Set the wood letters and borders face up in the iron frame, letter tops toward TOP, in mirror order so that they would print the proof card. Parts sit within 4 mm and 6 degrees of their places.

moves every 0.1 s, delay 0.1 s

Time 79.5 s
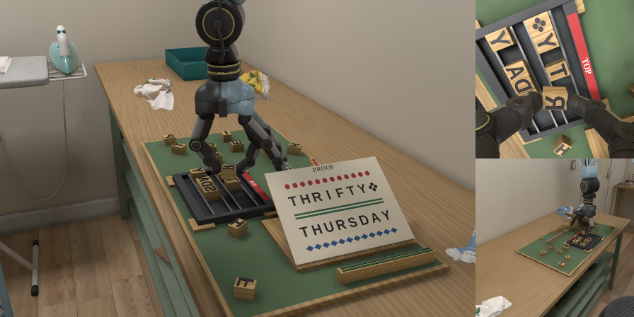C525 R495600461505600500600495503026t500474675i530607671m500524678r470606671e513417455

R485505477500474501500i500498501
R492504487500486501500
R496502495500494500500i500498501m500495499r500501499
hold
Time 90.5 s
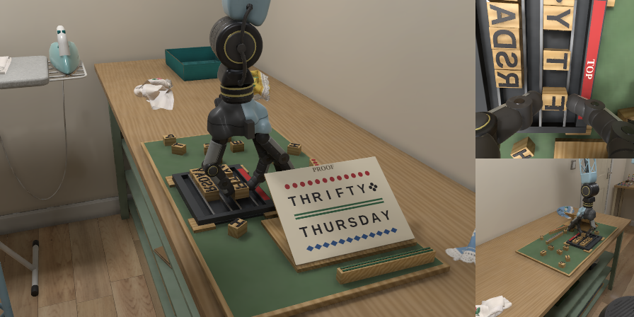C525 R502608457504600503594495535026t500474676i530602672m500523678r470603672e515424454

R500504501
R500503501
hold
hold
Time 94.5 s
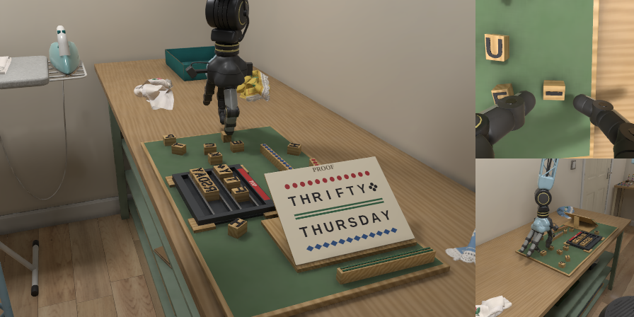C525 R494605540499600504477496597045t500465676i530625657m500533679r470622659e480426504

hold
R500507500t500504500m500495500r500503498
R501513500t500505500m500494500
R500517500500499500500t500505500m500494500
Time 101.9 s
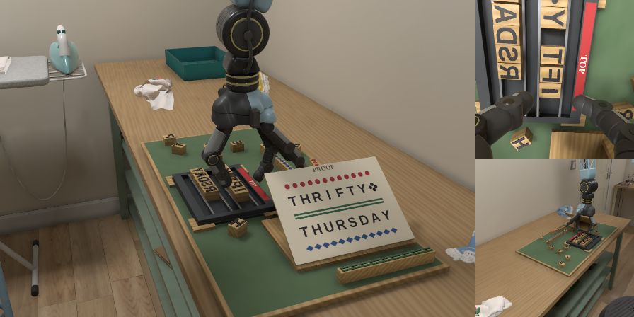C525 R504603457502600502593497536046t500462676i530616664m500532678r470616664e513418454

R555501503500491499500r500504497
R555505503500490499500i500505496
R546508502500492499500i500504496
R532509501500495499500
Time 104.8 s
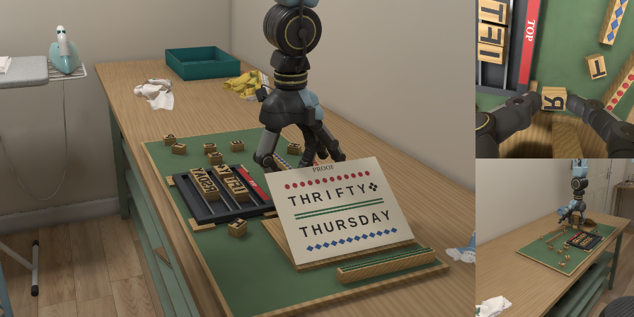C525 R524601456504600502588495548026t500473676i530608669m500522678r470609669e514417451

R457502489500509501500i500498501r500497502
R470504492500506501500
R483504495500504500500i500499500r500497502
hold
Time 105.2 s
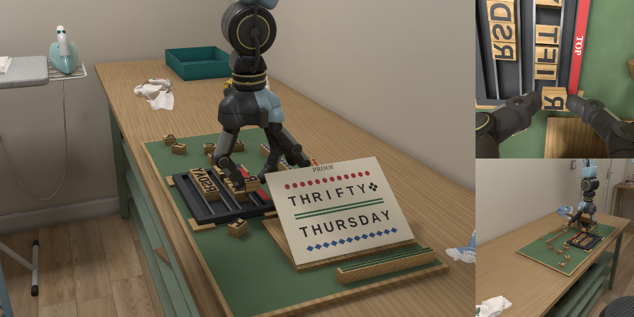C525 R506601452504600502593495536026t500473676i530604672m500522678r470605671e515417450

hold
hold
R500500500
hold
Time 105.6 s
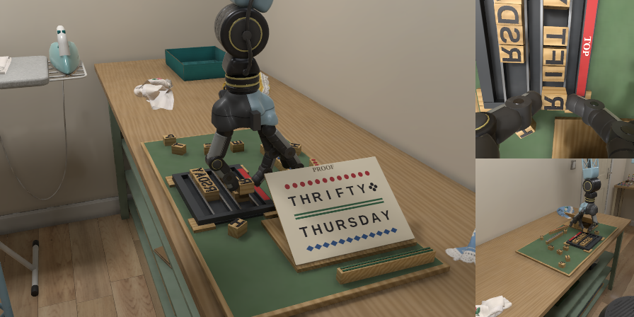C525 R504602452504600502594495535026t500473676i530603672m500522678r470604672e515418450

R500503500499499501500
R500507501499499502500
R500511501
R500513500
R500511500
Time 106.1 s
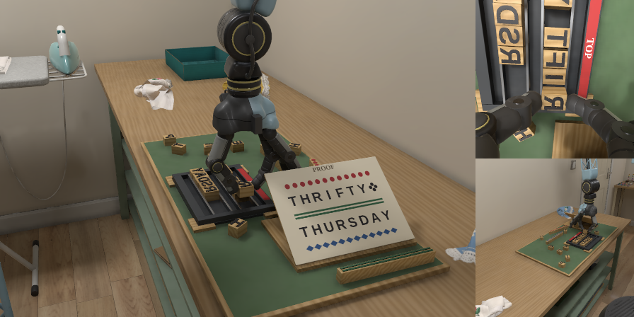C525 R504604452503600501593497536026t500473676i530603672m500522678r470604672e515420451

R500507500
R500505501
R498505500
R498505503
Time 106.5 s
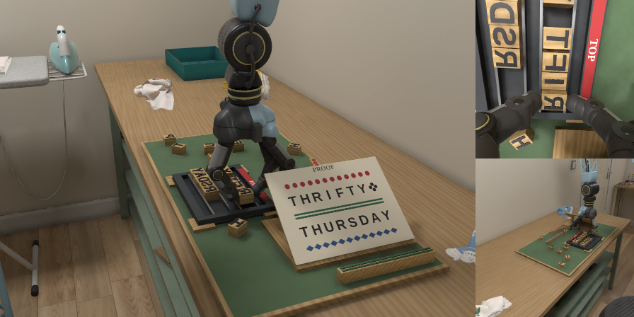C525 R504608452502600501593497536026t500473676i530603672m500522678r470604672e516424451

R497504507
R495502513
R494501515
R496500511
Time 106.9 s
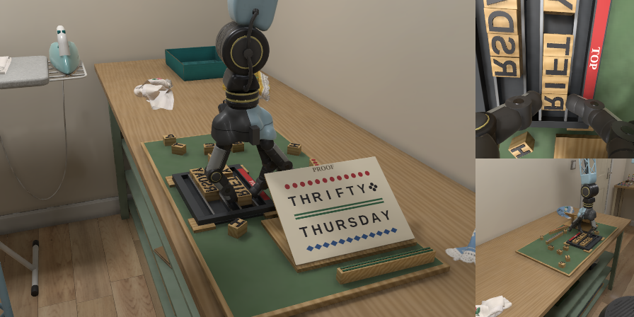C525 R503609455502600501593497536026t500473676i530603672m500522678r470604672e515426454

hold
hold
hold
hold
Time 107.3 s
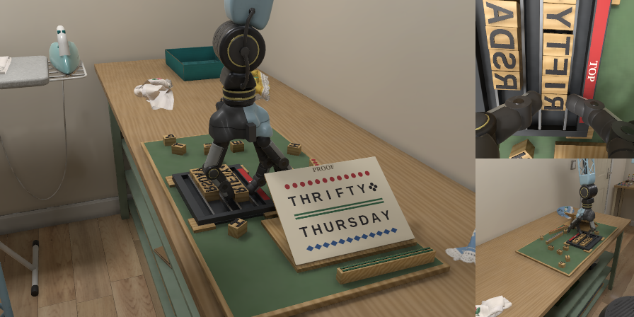C525 R502610457502600501593497536026t500473676i530603672m500522678r470604672e514426457

Rt500502499m500497499
Rt500501500m500499500
Rt500499500m500501500
Rt500499500
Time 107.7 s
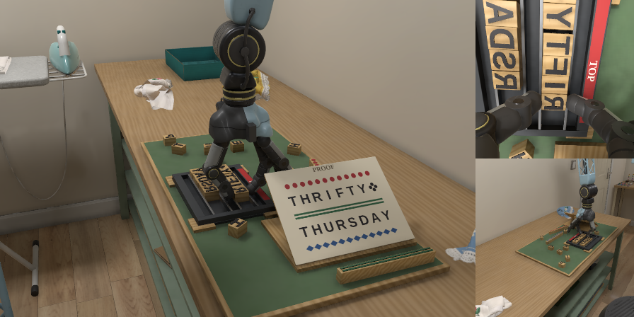C525 R502610457502600501593497536027t500473676i530603672m500523678r470604672e514426457

Rt500498500m500501500
Rm500501500
Rt500497500m500502500
Rt500498500i500503499m500503500r500503498
hold
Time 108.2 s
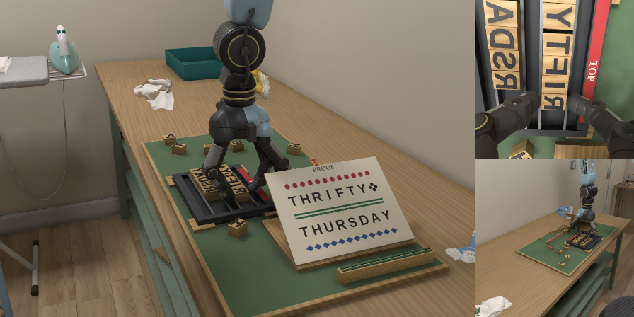C525 R502610457503600501593497536031t500471676i530603672m500525678r470604672e514426457

Ri500502499
hold
hold
R500487500t500495500i500504497m500503500r500503498
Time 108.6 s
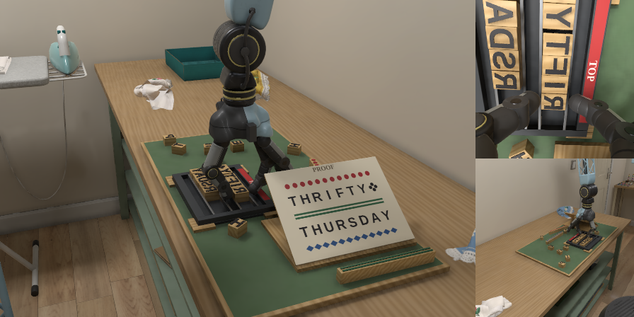C525 R502609457503600501593497536034t500470676i530605671m500527678r470607670e514426457

R500476499500499500500t500491500i500511493m500506500r500510493
R499476491499494499500t500494500i500514490r500513490
R497486479498488499500t500497500i500513490r500513490
R496494466496480498500i500509493r500509493
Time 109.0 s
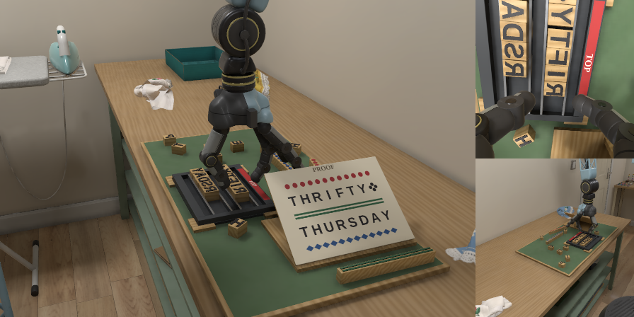C525 R502602455503600500591497541045t500464676i530616664m500532679r470616663e513419457

R497498456495475496500t500501500i500506495r500506495e501503499
R494503453495472495500e503511501
R495507455496474495500e504517502
R497509466497480496500i500503497e503518505
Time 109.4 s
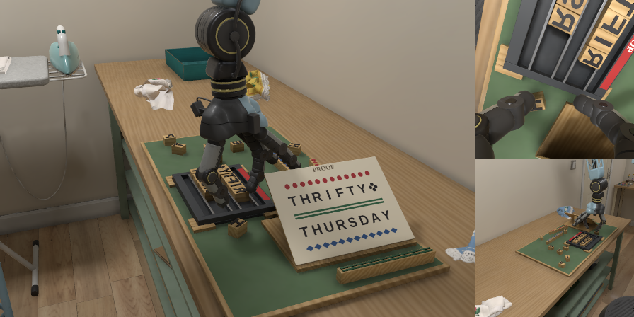C525 R500602441508600497575496566046t500464676i530623659m500533679r470624658e513419455

R498508478498488498500
R499504490498494499500
R499502497499498499500
hold
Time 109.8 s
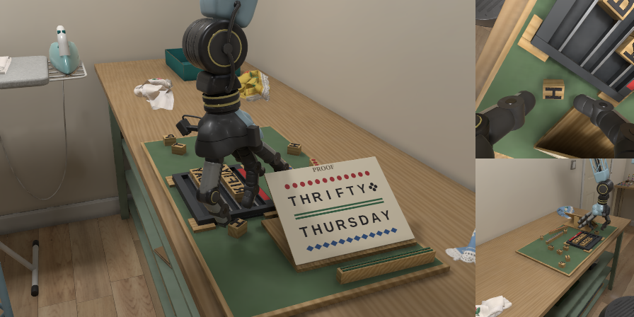C525 R500604430513599496559496580045t500465676i530622659m500533679r470624657e515425456

R500500500
hold
hold
R500507499t500502500i500503497m500497500
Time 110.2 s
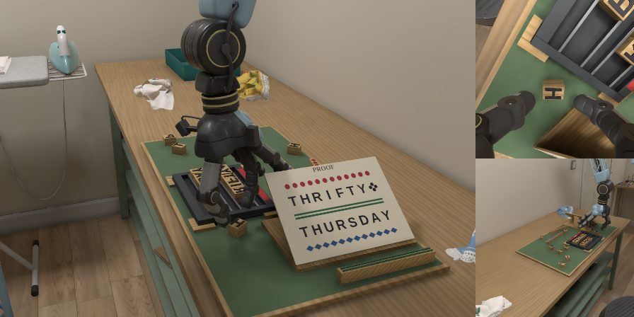C525 R500605430513599496560495580045t500465676i530622659m500533679r470624657e514426457

R500514499t500506500m500494500
R500517499
R500514500t500506500i500503497m500494500
R499508500t500505500m500494500
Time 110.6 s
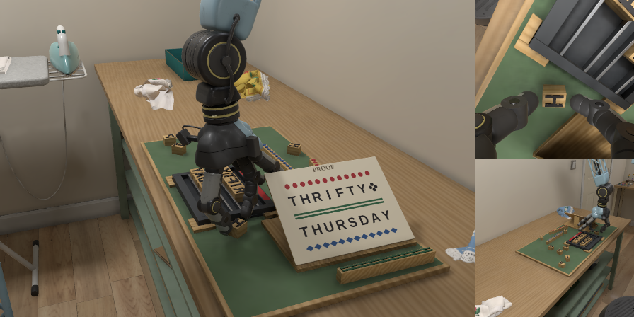C525 R500610430513599496560496580036t500469676i530622660m500528679r470624657e515430457

R500503500t500505500m500494500
Rt500505500m500494500
Rt500501500m500498500
Rt500502499i500502498m500496498r500498502
Ri500501499r500496504
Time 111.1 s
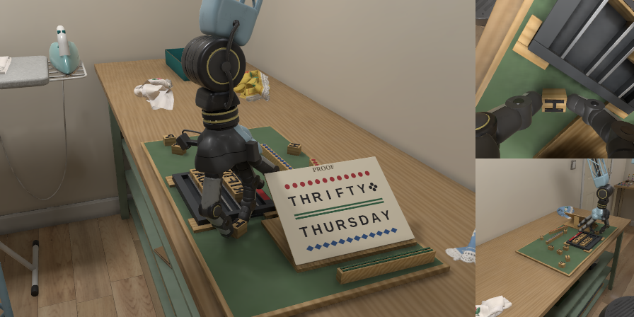C525 R499611430513599496560496580027t500473676i530621660m500524679r470624657e515432457

Ri500500499r500495504
R500493500t500504499i500499501m500494498r500492506
R500480500i500498502m500493498r500492506
R501472502500502500500i500498502r500492506
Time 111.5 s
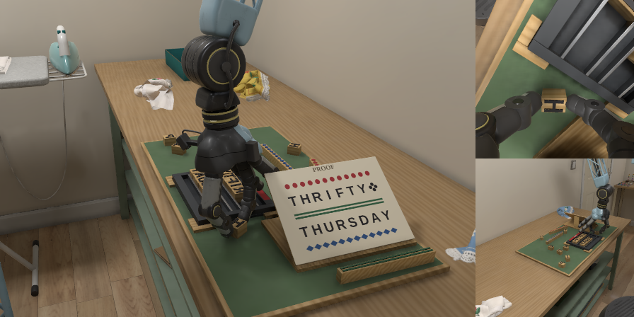C525 R500610430513599496560496580027t500473676i530617663m500523678r470619662e515432457

R501472506500504500500t500505498i500497502r500492505
R503481517500512500500i500496503r500492505
R506491531500522500500r500492505
R508500542500529500500
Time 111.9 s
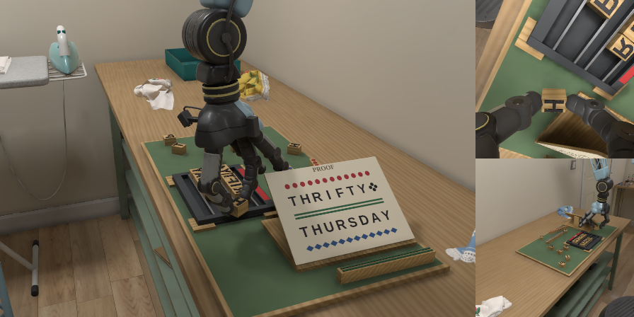C525 R500600433513599495565495576026t500474676i530612667m500523678r470609668e512420458

R508503545500531500500
R507505539500527500500
R505505527500519500500
R503504514500510500500
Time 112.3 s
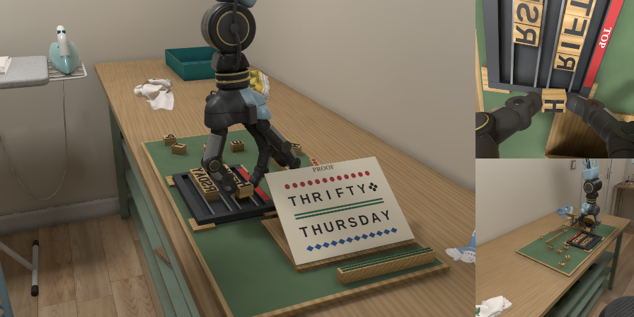C525 R503601449510599490590495544026t500474675i530611668m500523678r470604672e506418469

R501501505
hold
hold
hold
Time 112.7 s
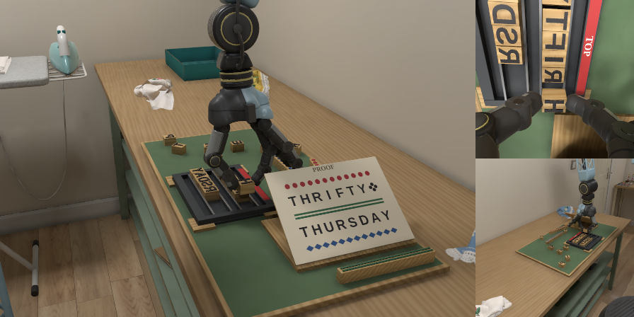C525 R504602453509599489593495535026t500474675i530611668m500523678r470604672e505419472

R499503500
R499507500
R499511500
R499512500
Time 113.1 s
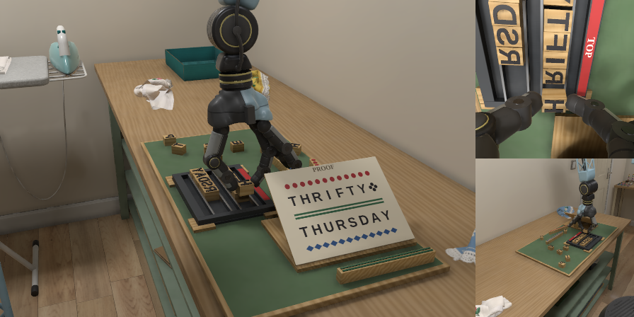C525 R504603453509599489593495536026t500474675i530611668m500523678r470604672e505420472

R499511500
R500508500
R500505500
R499504501
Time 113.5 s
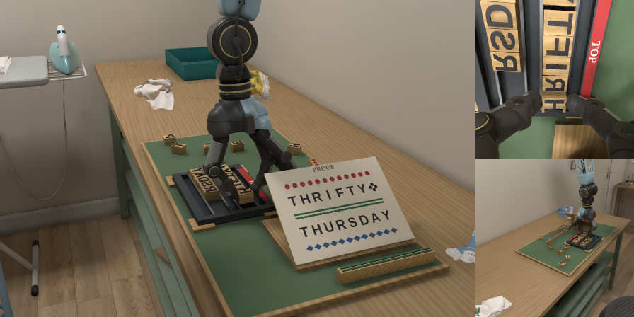C525 R504607453509599489593495536026t500474675i530611668m500523678r470604672e506424472

R498504504
R497504506
R497503505
R499501502
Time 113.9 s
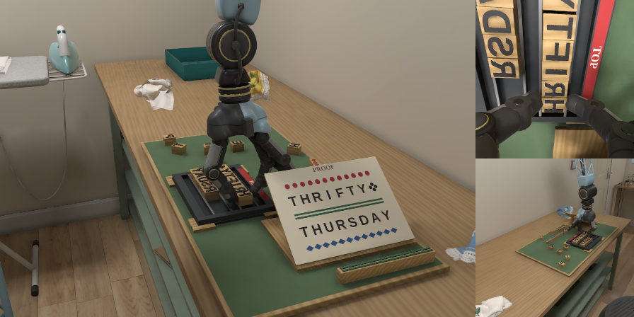C525 R503609454509599489593495536026t500474675i530611668m500523678r470604672e506426474

hold
hold
hold
Rt500502500i500501500m500497499
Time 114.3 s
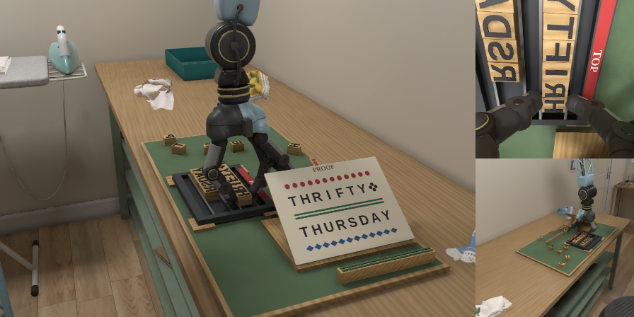C525 R503609455509599489593495536026t500474675i530611668m500523678r470604672e505426474

Rt500501500m500499500
Rt500499500m500501500
hold
Rt500499500m500501500
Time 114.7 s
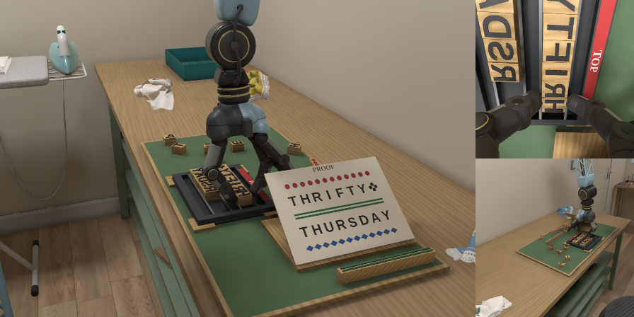C525 R503609455509599489593495536027t500473676i530611668m500524678r470604672e505426474

Rt500498500m500501500
Rm500502500
Rm500501500
Ri500505496m500502500r500509495
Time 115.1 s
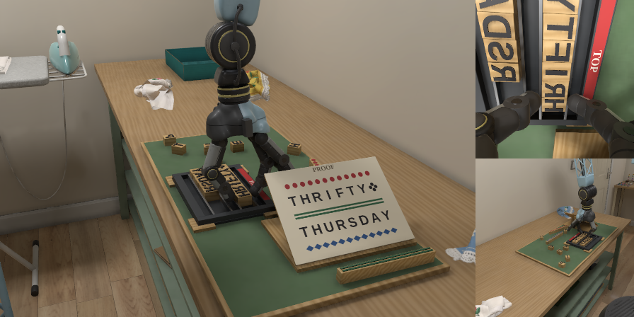C525 R503609455509599489593495536031t500471676i530611668m500526678r470604672e505426474

hold
Ri500504497
Ri500501500r500502498
hold
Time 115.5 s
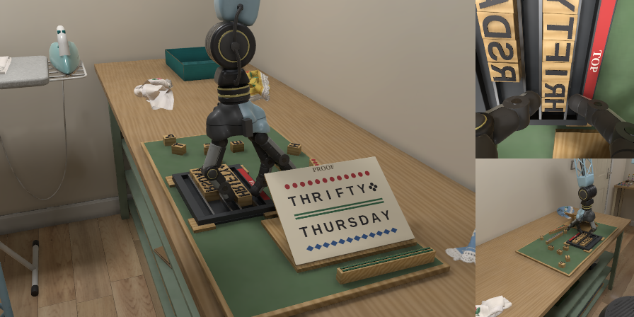C525 R503609455509599489593495536033t500471676i530616664m500527678r470612667e505426474

Ri500501500
hold
R500498500t500499500m500501500
R500487500t500494500i500503498m500505500r500504497
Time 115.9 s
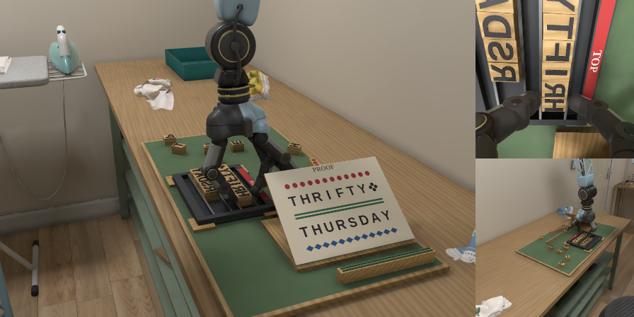C525 R503609455509599489593495536033t500471676i530616665m500527678r470612667e505426474

R499477501500499500500t500494500i500506495m500506500r500508494
R495479508501492500500r500510493
R489488517501482501500i500506495r500508494
R482494528501470502500i500504496r500505496
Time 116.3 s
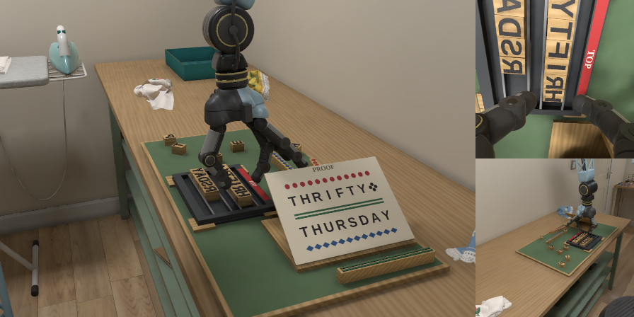C525 R502602457510599491591495542044t500466676i530621661m500533679r470621660e503420474

R478495536501462502500i500503497
R475496539502457502500r500502498
R475497540502457502500i500505496
R476498540501457502500i500505496
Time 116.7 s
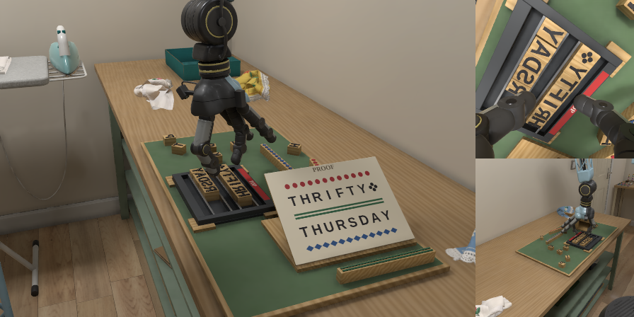C525 R493600471510599498556496582045t500465676i530621661m500533679r470624658e495417485

R475499540501457502500
R475500540501457502500i500501499
R476501539501457503500
R476502540500457503500
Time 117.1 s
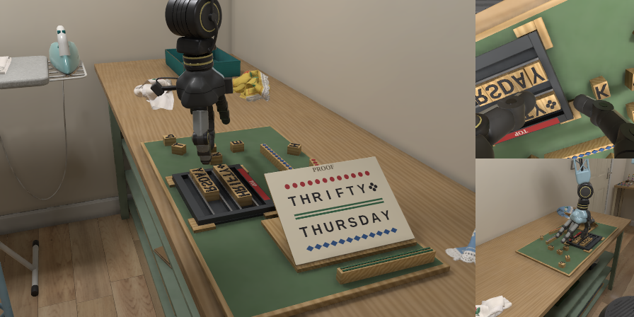C525 R483600488507600504499496600045t500465676i530624658m500533679r470625657e484417497

R476503540499457503500
R475504541499457502500
R476505540499458502500
R476506539499459502500
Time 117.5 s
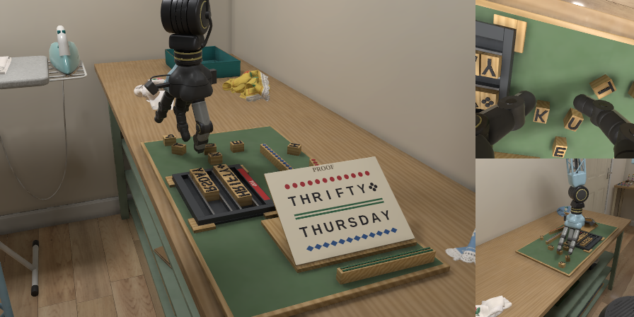C525 R473602504500600505442496581045t500465676i530623658m500533679r470625657e473417506

R479507536499462502500
R483506528499471501500
R489504518499481501500
R495502509500491500500
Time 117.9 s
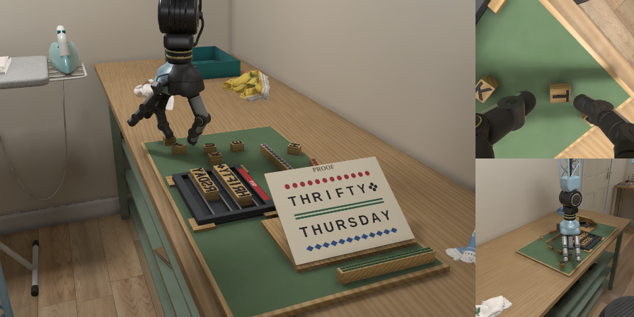C525 R465604518496600502411496546045t500465676i530623658m500533679r470625657e466419511

hold
hold
hold
R500507501500500500500t500503500m500496499
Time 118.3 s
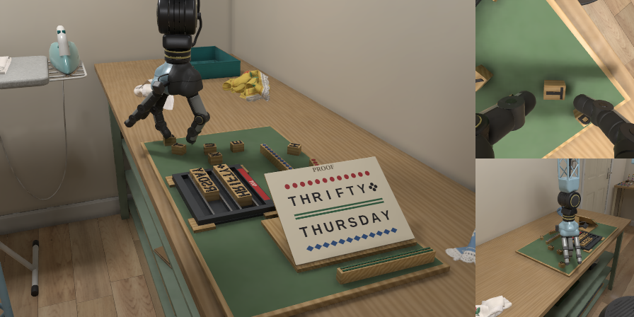C525 R465605519496600502409496541045t500465676i530623658m500533679r470625657e465420512

R500514502t500505500m500494499
R499518501m500494500
R500514501t500505500m500495500
R500508500t500505500m500496500
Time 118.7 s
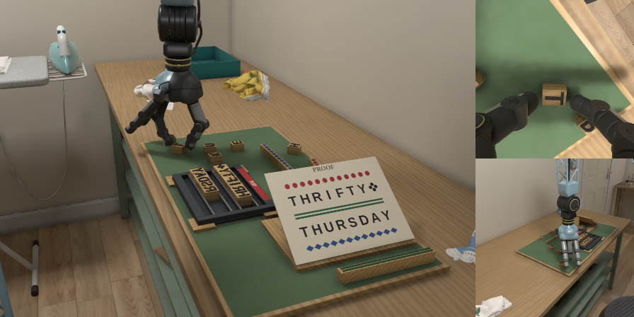C525 R465610520496600502409496541035t500469676i530623658m500528678r470625657e465424514

Rt500505500m500495500
R500500500t500505500m500495500
Rt500505500m500495500
Rt500501500i500501499m500497499r500499501
Ri500499501r500496504
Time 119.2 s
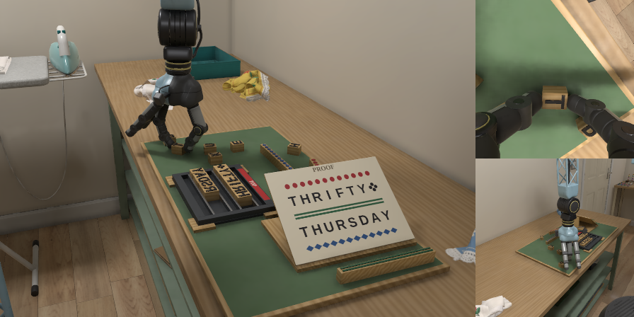C525 R465611520496600502409496541027t500474676i530623658m500524679r470625657e465427514

Rt500501499i500498502r500494505
R500493500t500503498i500496503m500495498r500493506
R500480500t500504498i500494504m500494498r500494505
R503475495500504500500t500505499i500494505r500492506
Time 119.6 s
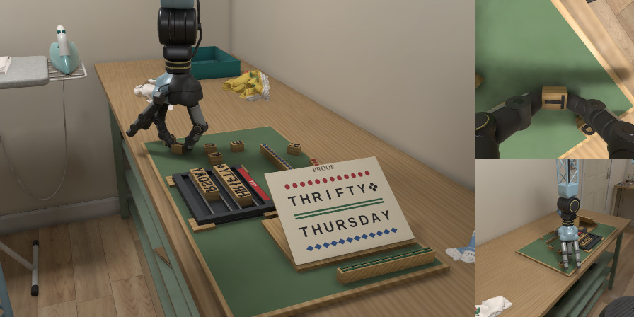C525 R465611520496600502409496541027t500473676i530621660m500523678r470619662e465426514

R508482485500513500500i500492506m500494498
R515490473500524501500i500492506
R522493463500535501500i500495504r500495503
R526492455500541500500i500496502r500495503
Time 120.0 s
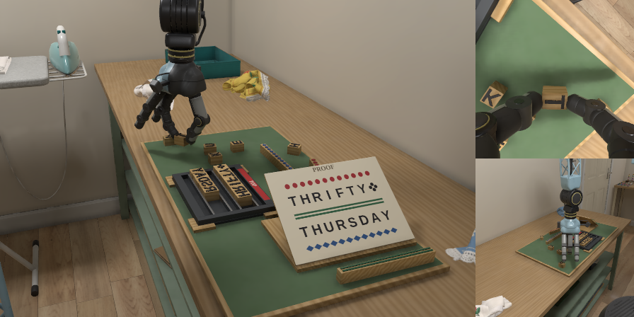C525 R469603513496600503420496560026t500474676i530611668m500523678r470612667e468418510

R526493453500544500500
R526495454500543500500i500499500r500495503
R527496455499543500500i500496502r500495503
R527497454499543500500i500494503
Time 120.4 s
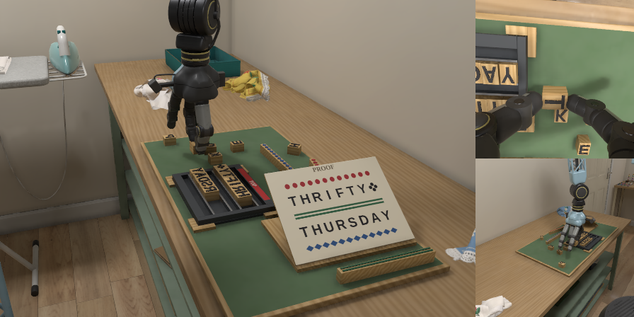C525 R479600494499600504469495595026t500474676i530608669m500523678r470606671e481416499

R526497454500543500500
R526499454500543500500e541500452
R527500454500543500500e540501448
R526501454499543500500e536502448
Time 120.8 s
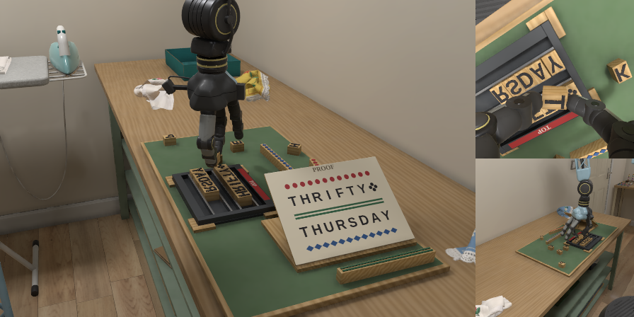C525 R490599476501600504529496595026t500474676i530603672m500523678r470603672e497415482

R525501455500543500500e532502448
R525502456500542500500e530503445
R525504457500540500500
R522505463500534500500
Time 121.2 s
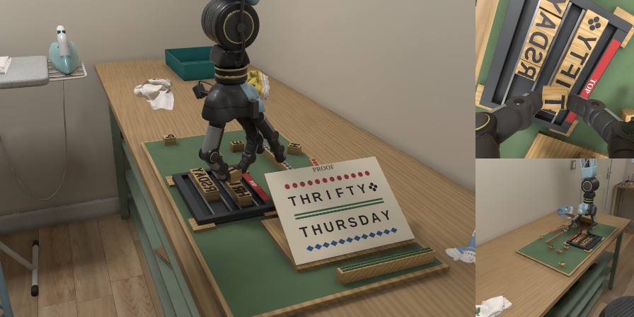C525 R500600458503600502578496562026t500474676i530603672m500523678r470603672e510416460

R515504474500524500500
R508503486500514500500
R503501495
hold
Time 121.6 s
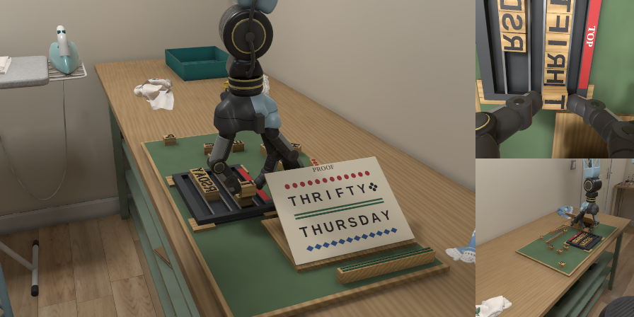C525 R505602448503600502594496535026t500474676i530603672m500523678r470603672e516418445

hold
hold
R501503499500500500500
R501507497
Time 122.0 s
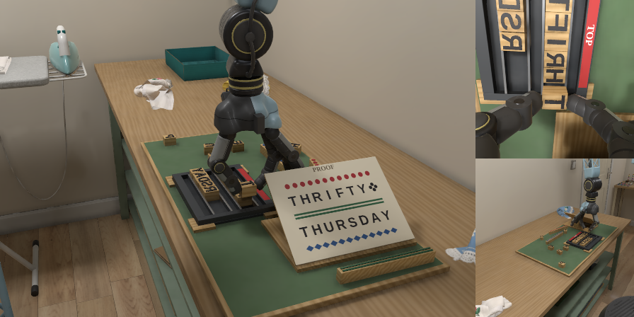C525 R505602448503600502593496535026t500474676i530603672m500523678r470603672e517418445

R501512498
R500513500
R500511501
R500507501
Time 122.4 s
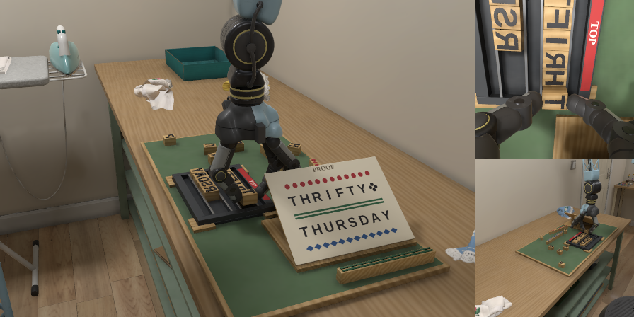C525 R506606448503600502594496535026t500474676i530603672m500523678r470603672e518422445

R500505500
R499504499
R499504500
R500504500
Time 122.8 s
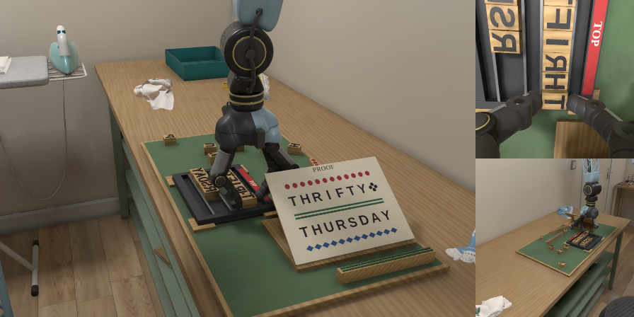C525 R506608448503600502594496535026t500474676i530603672m500523678r470603672e518425445

hold
hold
hold
Rt500503499m500496499
Rt500501500m500498500
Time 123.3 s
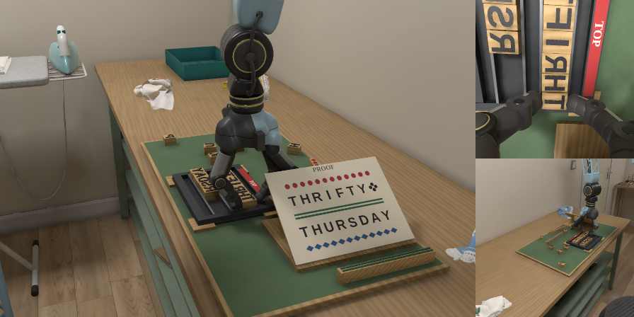C525 R506609448503600502594496535026t500474676i530603672m500523678r470603672e519426445

Rt500499500m500501500
hold
Rt500499500
Rt500499500m500501500
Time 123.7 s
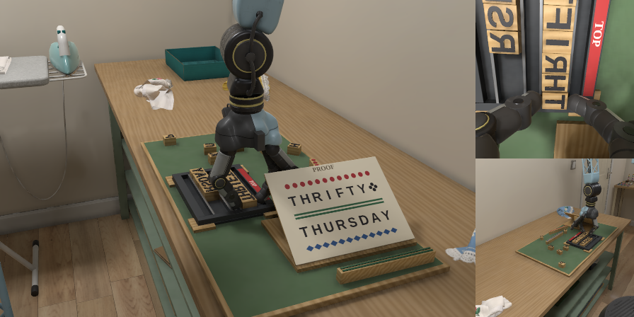C525 R506609448503600502594496535029t500473676i530603672m500525678r470603672e519426445

Rt500498500m500502500
hold
Ri500503499r500503498
Ri500512493r500512493
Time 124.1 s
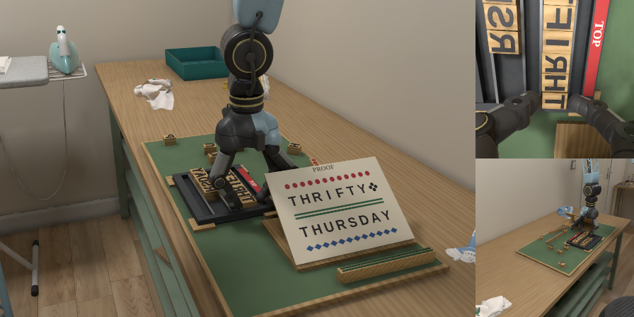C525 R506609448503600502594496535031t500471676i530603672m500526678r470603672e519426445

Ri500516489r500516489
Ri500515489r500514490
Rr500505496
Ri500505496
